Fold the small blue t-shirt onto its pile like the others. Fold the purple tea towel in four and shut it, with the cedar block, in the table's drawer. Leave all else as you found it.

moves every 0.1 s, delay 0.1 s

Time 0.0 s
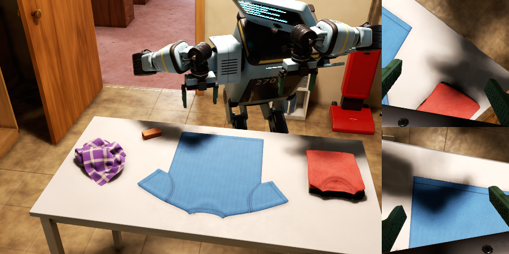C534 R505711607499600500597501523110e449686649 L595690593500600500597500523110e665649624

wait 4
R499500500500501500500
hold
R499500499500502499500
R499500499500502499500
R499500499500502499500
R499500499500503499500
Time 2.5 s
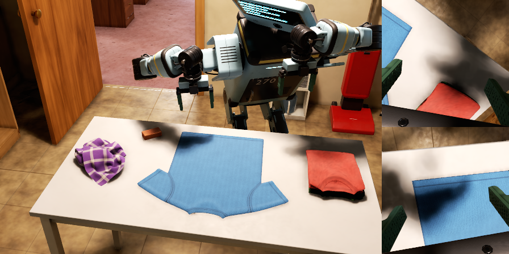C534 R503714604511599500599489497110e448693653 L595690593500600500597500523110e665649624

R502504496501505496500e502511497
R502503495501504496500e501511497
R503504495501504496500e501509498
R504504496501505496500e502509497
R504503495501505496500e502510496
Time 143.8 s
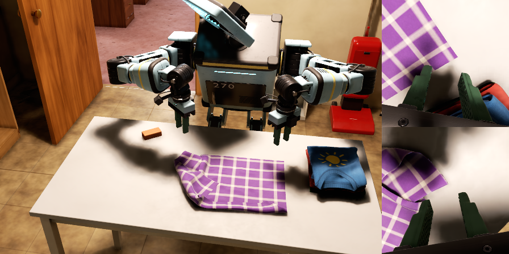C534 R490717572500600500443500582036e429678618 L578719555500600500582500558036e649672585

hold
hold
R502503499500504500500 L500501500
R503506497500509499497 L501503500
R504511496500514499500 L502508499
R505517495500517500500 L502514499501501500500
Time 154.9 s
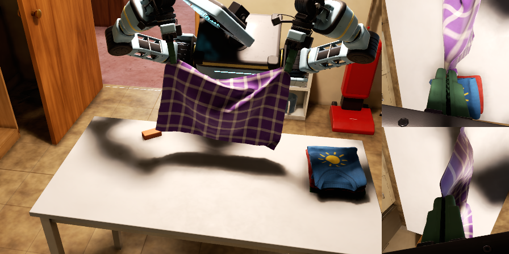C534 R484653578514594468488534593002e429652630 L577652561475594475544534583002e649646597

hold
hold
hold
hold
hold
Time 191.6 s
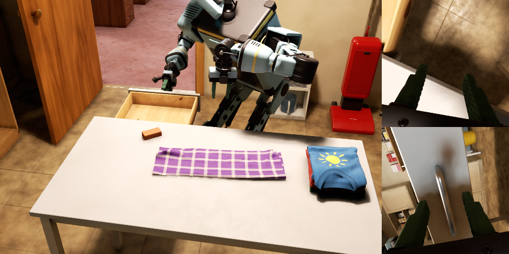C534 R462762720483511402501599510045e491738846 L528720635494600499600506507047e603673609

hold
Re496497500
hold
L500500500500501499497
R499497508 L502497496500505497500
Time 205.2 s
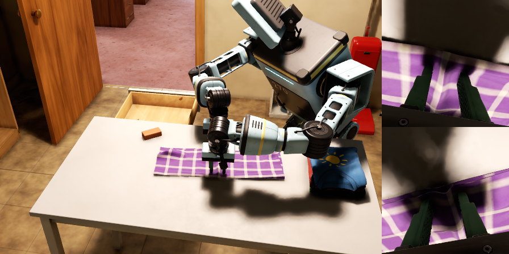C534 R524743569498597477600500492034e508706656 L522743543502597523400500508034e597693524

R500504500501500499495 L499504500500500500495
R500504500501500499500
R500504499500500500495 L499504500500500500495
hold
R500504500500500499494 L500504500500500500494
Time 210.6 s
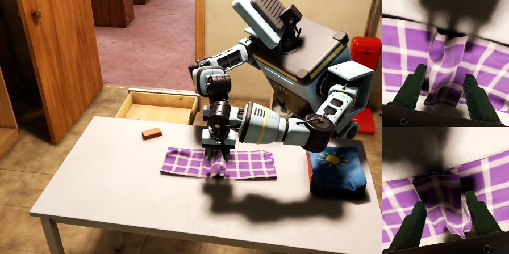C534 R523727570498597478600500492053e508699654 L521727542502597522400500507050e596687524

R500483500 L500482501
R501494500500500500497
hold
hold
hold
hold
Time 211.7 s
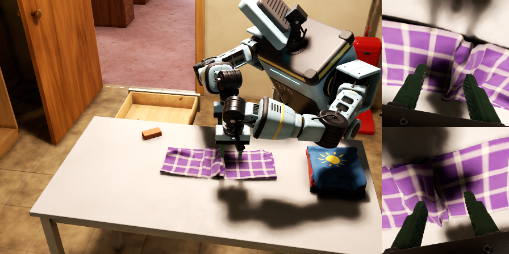C534 R537721564500597478600500499050e515695648 L537722537501597522400501501050e608684526

B461510553
B469508542
R497501500 B482504525
hold
hold
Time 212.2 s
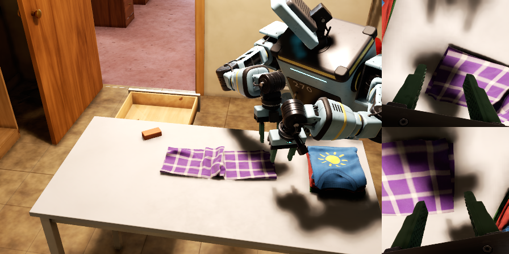C534 R570721558503597478599501515050e536695635 L574721531497597522401500485050e649684531

hold
hold
hold
hold
hold
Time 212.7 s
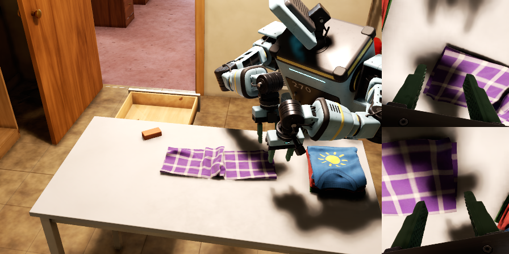C534 R568721558503597478599500514050e535695636 L572721531497597522401501486050e648684531

R498510508501505500497 L491510509499505500497
R496519515502510500500 L483519517498510500496
R496526514502512500500 L483525516498512500500
R497527508502511500500 L489527509498511500500
R500530503502507500500 L496530503499506500500
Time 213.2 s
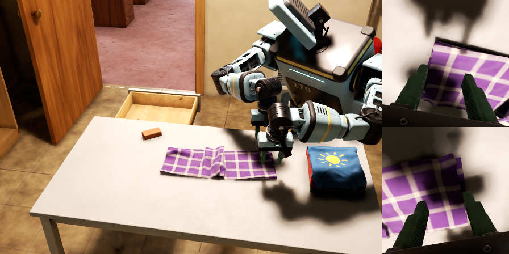C534 R567730563500598480600500500047e533700639 L566729537500598520400500500046e642687533

R500530501 L499530501499502501500
R499519500 L500519500
L500506500500500500500
hold
hold
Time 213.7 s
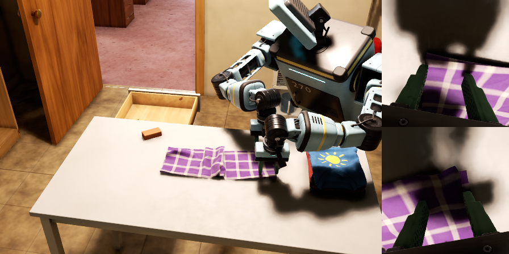C534 R567739563499598481600500496047e533706640 L566739537501598519400500504046e642693533

R501503501 L500502500
R501505502 L500505500e501500500
R501506502 L500506500e501500500
R501506501 L500505500e501501500
Le501502500
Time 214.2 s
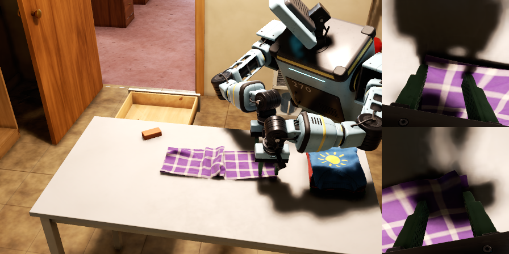C534 R567741564499598481600500496047e533707641 L566741537501598519400500504046e642693533

R501501500
L500500500
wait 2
R500501500 L500501500
R500503499 L500503500
R500504499 L500504500
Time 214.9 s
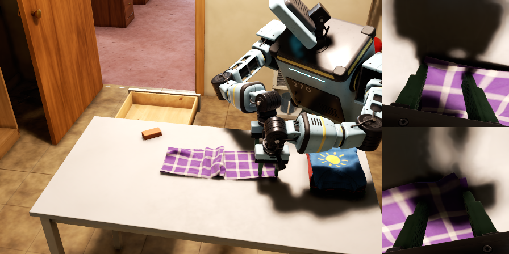C534 R568742564499598481600500496047e533708641 L566742537501598519400500504046e642693533

R500503499 L500504501
R500503499500500500497
R500504499500500500496 L500503500
hold
R500504500500500500497 L500503500500500500493
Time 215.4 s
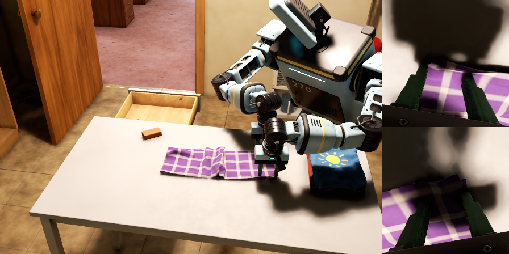C534 R568743564499598481600500496043e533708641 L566743538501598519400500504046e642694533

R499504500 L499503500
R497504500500500499495 L498503500500500500490
R496504500 L497503500
R496504500501500500496 L496504500500500500496
R496504500 L496504500
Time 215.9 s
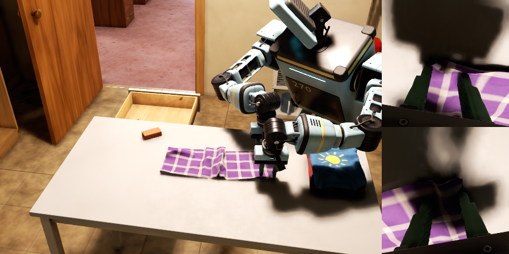C534 R567743564500598480600500497035e533708641 L566743538501598519400500504035e641694534

R497504500500500500495 L496503500500500501495
R496504500
R496504500501500500496 L497504500500500500495
R495504500 L496504500
R496504500500500500495 L496504500500500500495
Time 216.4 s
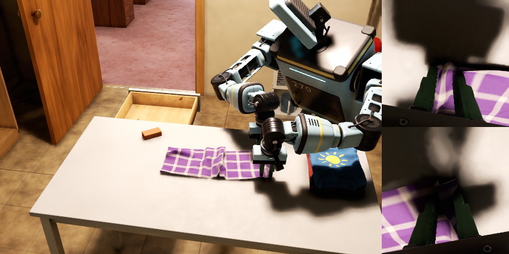C534 R566743564499598481600500497022e532708641 L564743538501598519400500503022e640694534

R495504500 L496504500
R496504500500500500495 L496503500501500501495
R495504500 L496504500
R495504500501501500496 L497504499500500500496
R495504500 L497504500
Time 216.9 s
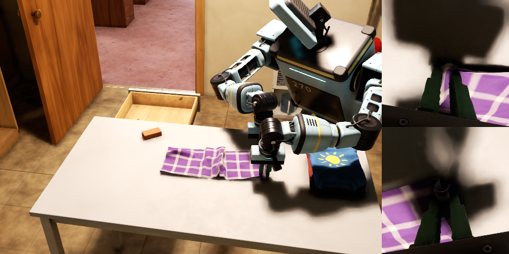C534 R564743564499598480600500497013e532708642 L562743538500598519400500503012e638694535

R496504500501500500497 L496504500500500500497
R495504501 L496504500
R495504501 L497505499
R495505500 L497504499
R495504500 L497504499
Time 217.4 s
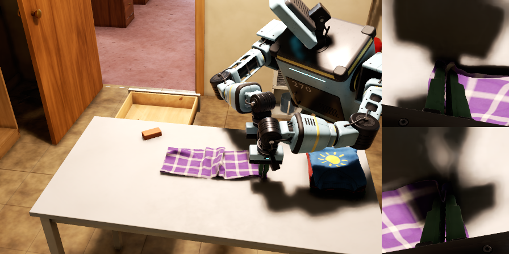C534 R563743564500598481600500497004e531708642 L561743538501598519400500503004e637694536

L497504499500500500490
hold
R498505500
hold
hold
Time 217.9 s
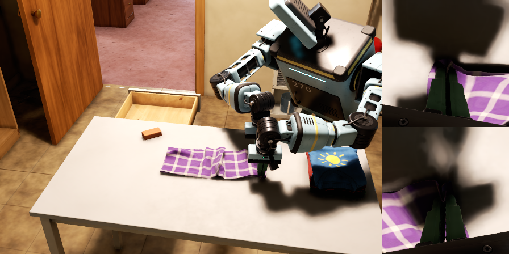C534 R562743564500598481600500497004e531708643 L560743538500598519400499503002e636693536

R496498500 L499499499
R494491500 L497493500
R493483500500501500500 L494485501
R493477501 L493477502
R492475501 L492475503
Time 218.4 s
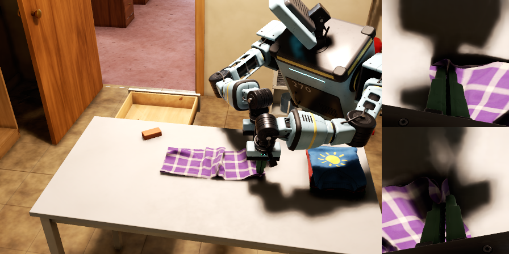C534 R560738564499598481600500496004e530706643 L558738538501598519400500503002e634692537

R492476500 L492477502500501500500
R494481500 L494481502
R496486500 L496487502
R498492500 L498493501
hold
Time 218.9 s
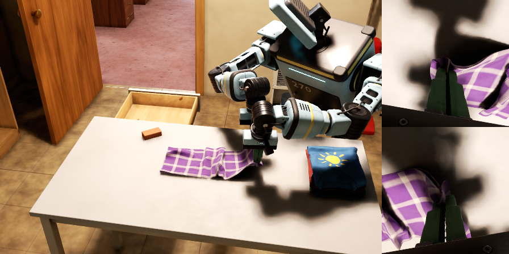C534 R556727564499598481600500496004e530700642 L555728539501598519400500504002e630686540

hold
hold
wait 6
R497493501500499501500 L498492500500499500500
R495484502e495483502 L496484501500498501500
R493477502499498502500e494473502 L494477502500498503500
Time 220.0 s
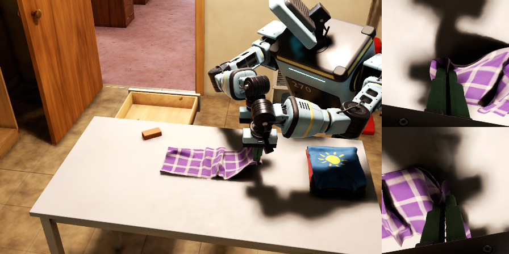C534 R555725564499598481600501497004e529699642 L554725539500598519400500503002e629685541

R492473503499498503500e495476504 L494473502501498503500
R492470503499498503500e496471504 L494470503501498503500
R492471503500497503500e497471505 L494471504500498503500
R493471503500497503500e499474504 L495471504500498503500
R494471504499497503500e500486502 L497471504501497503500e500483503
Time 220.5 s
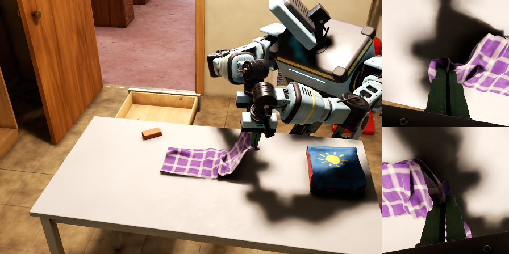C534 R551710565494598480600506501004e527684644 L551710541494598520400494499002e627678543

R495470505499497503500 L498471504501496503500
R496471504499496503500e500469507 L498470504500496504500e502491502
R496471504500496503500e500460511 L498472505500496503500e503486504
R495470505500496503500e502468510 L499471506499496503500
R496471506500495503500e503479506 L500471506499495503500
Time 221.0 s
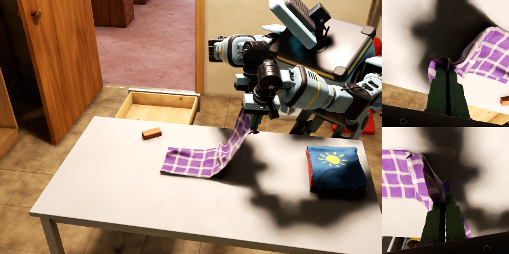C534 R548694568490597478599512508004e527670647 L550694543487597520401489492002e627670545

R496470506499495503500e503479507 L500471506500495503500
R496470505499495503500e505474508 L500470506500495503500
R496471506500495503500e506477507 L500471507500495503500
R497470506500495503500 L501470507499495504500
R497471506499496503500 L501471507499496504500
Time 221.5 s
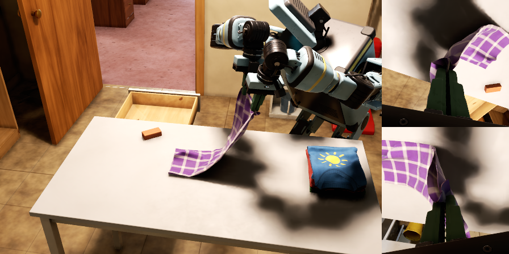C534 R546678571487596477597517517004e530657651 L550678547480596517403483483002e628661547

R497472507499496504500 L501471507500496503500
R497472507499495504500 L501472507500495503500
R498472507499495503500 L501472508499495503500
R499472507499495502500 L502472508499495503500
R499472507500494502500 L503472509499494502500
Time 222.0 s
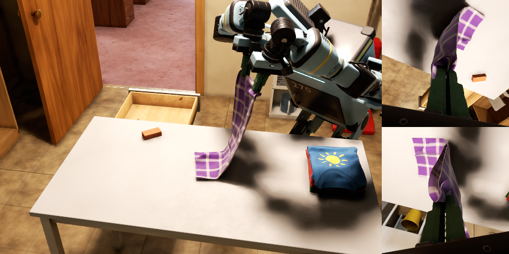C534 R544662574483595474594523525004e533650653 L550662551473595514406477475002e629653551

R500472507499494503500 L503473509499494502500
R500473508499494503500e508484506 L503473509499494502500e503482511
R500472508499494503500e508484507 L504472509499494503500e504481511
R500472508499494502500e509485505 L505472510499494503500
R501473508499494502500 L506473511499494502500
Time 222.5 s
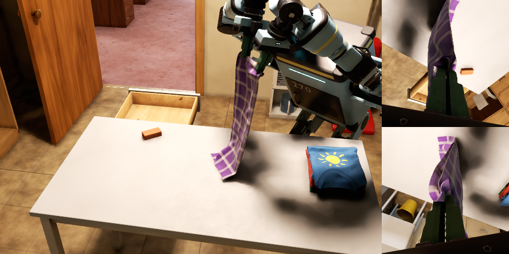C534 R544647578482594470589528535004e537641655 L552647555467594509411472465002e630644557

R501473509499494503500 L505473511499494502500
R501474509499494503500 L505474511499494503500
R501474510499495502500 L507473512499494503500
R502474509499495502500 L507474511499495502500
R502479507499495502500 L505479509499496502500
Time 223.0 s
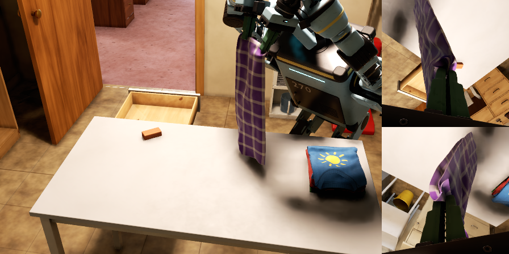C534 R544632583482593467584532544004e542634657 L556632562462593503417468455002e631636564

R501485505499497502500 L503486507499497501500
R500493503 L502493503500498501500
R500498501500499500500
L500500500
hold
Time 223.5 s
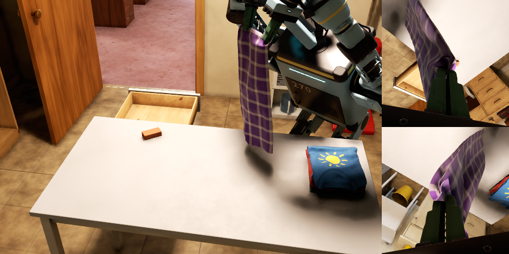C534 R545627585482592465581534547004e546631658 L557627564461592501419466453002e632632569

hold
hold
hold
hold
hold
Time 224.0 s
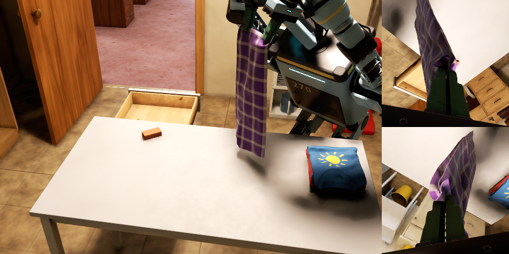C534 R545627585482592465581534547004e546631658 L557627564461592501419466453002e632632569

hold
hold
hold
hold
hold
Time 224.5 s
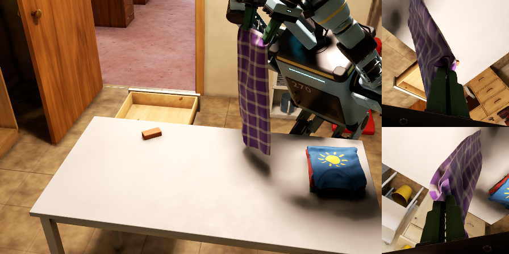C534 R545627585482592465581534547004e546631658 L557627564461592501419466453002e632632569

hold
hold
hold
hold
hold
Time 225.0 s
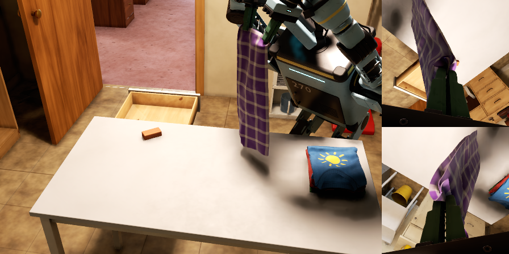C534 R545627585482592465581534547004e546631658 L557627564461592501419466453002e632632569

hold
hold
hold
hold
hold
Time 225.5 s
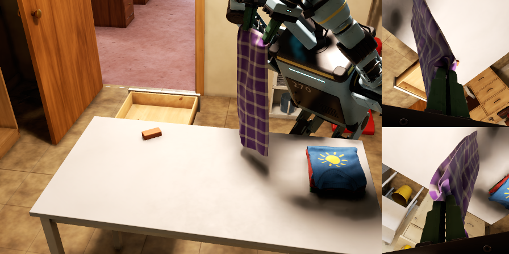C534 R545627585482592465581534547004e546631658 L557627564461592501419466453002e632632569

hold
hold
hold
R484493497496500507500e499496507 L484493497496500506500
R473489496493500511500 L473488495493500511500
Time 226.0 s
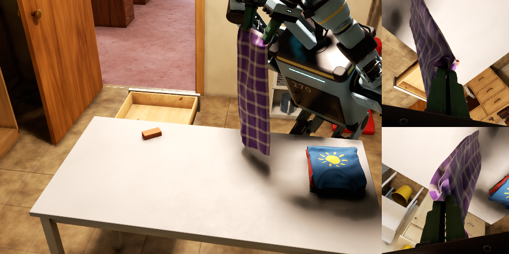C534 R544626585480591465581535547004e546631658 L556626564459591501419465453002e632632569

R492496501498500503500 L492495501498500503500
R519506504505500492500 L519506504504499493500
R535511503508500487500e510497494 L533511503508499488500e511500486
R537511504508500486500e510494499 L536512503509500486500e517494490
R509502502502500497500e505493505 L510503502503501495500e511490503
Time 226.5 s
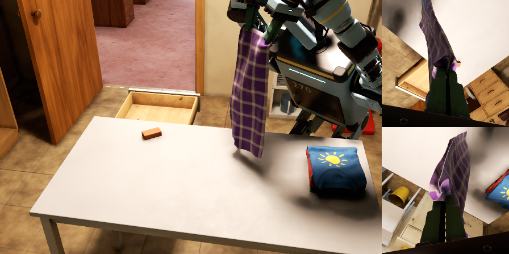C534 R549628586486594468583529548004e547630659 L560627564464593503418470451002e632631569

R463487495491500515500e495495512 L464487496492500514500e494492518
R463488496e493499508 Le490498515
R512506504504500493500e501503494 L512506503503500494500
R537513504509500486500e507501491 L536512503508500487500
R498497495499500504500 L498497495499500503500
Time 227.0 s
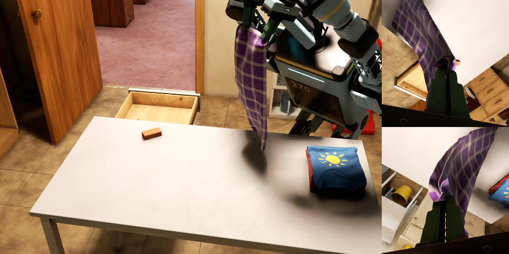C534 R547627586485593467583530548004e547628661 L559627565464593503418470452002e634629571

R464487494491500515500 L464487494492500514500
R493500504499500500500 L493500504498500500500
R529512507507500486500 L530512506506500487500
R521506498505500494500 L521506497504500494500
R493498496499500505500 L492497496499500504500
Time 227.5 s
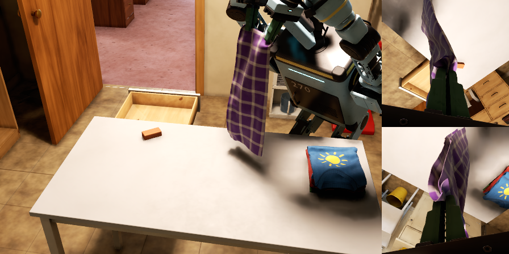C534 R549628586487594468583528548004e547629660 L561628565466594503417471452002e635629570

R485497501497500505500 L484497502497500505500
R491499503 L492499503
hold
hold
hold
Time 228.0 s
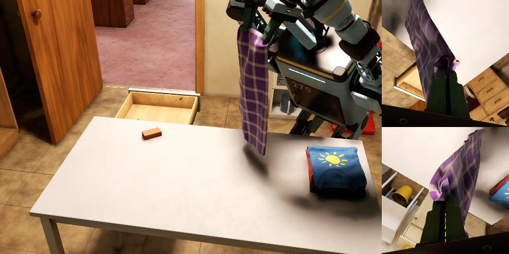C534 R545627585481592466581534547004e547629661 L557627564461592501419466453002e634629570

hold
R499500501 L498500502
R499500500
hold
hold
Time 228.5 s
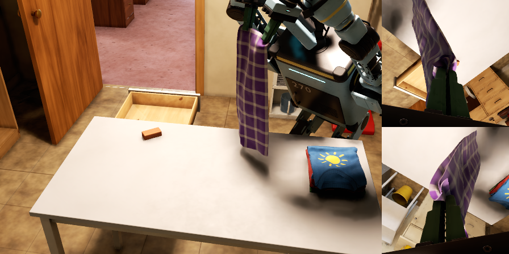C534 R545627585481592466581534547004e547629661 L556627564461592501419466453002e633629571

hold
hold
hold
L499500500
hold
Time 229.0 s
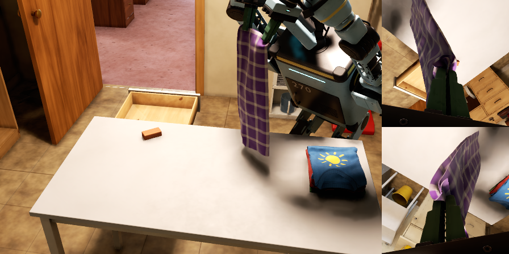C534 R544627585481592466581534547004e547629661 L556627564461592501419466453002e633629571

hold
hold
hold
hold
hold
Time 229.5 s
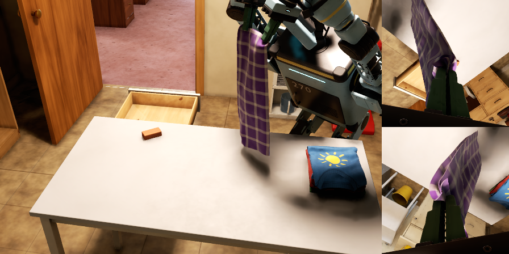C534 R544627585481592466581534547004e547629661 L556627564461592501419466453002e633629571

hold
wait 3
B501498500
B503492500
R499500501 B506485500
B509478500
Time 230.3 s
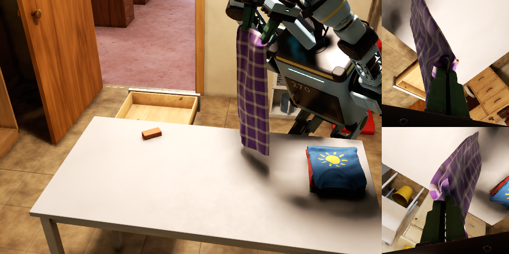C534 R543627586481592466581534547004e545629661 L555627565460592501419466453002e632629571

B511473500
B513470500
B513468501
B513468501
B512469500
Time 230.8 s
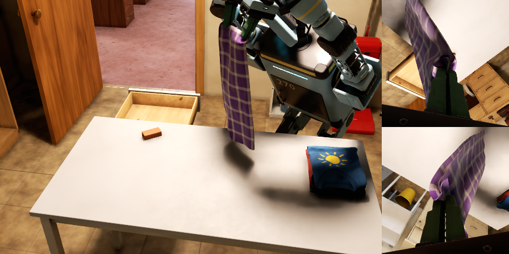C534 R527627593481592466581534547004e531629668 L539627572461592501419466453002e617629578

B511474500
B509479500
B506485500
B503492500
hold
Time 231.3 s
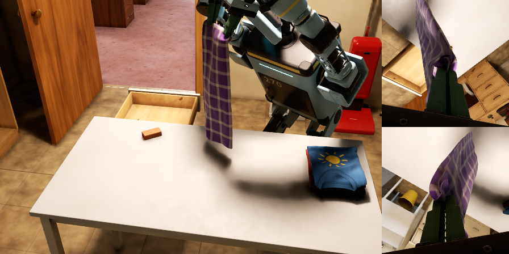C534 R515627598482592466581534547004e518629673 L526627577461592501419466453002e604629584

hold
hold
L500500500
hold
hold
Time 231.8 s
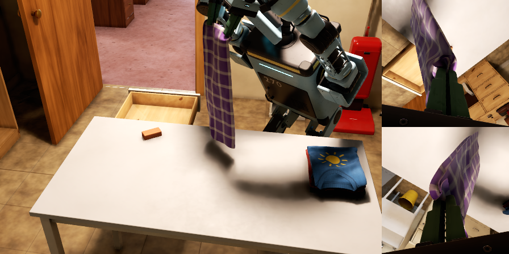C534 R515627598481592466581534548004e517629673 L527627577461592501419466453002e604629584

hold
hold
hold
hold
hold
